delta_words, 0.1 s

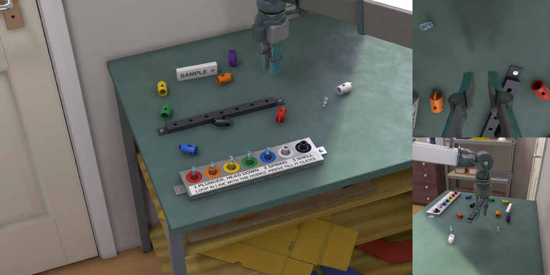R 107 992 1350, 0 100 -1, 58 -1 -81, 17. Base. Camera 1059, -3 67 74, 100 5 0

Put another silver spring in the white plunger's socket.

R right 7 down 14 away 72 tipaway 1 ccw 1 B500500500
